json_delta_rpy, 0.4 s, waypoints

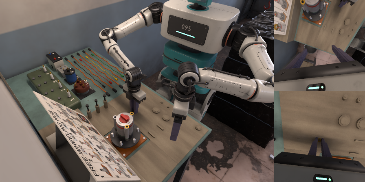R 411 -94 818, 0 0 -100, 10 100 0, 16. L 483 193 1007, 0 0 -100, -91 -41 0, 112. Base. Camera 919 358 1602, -56 -47 -68, -65 76 1

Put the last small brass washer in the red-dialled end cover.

{"right": {"position": {"x": 38.7, "y": 9.8, "z": 103.7}, "rotation": {"roll": 0.0, "pitch": 0.1, "yaw": -24.9}, "grip": 0.10}, "left": {"position": {"x": 0.1, "y": 0.0, "z": 0.0}}}
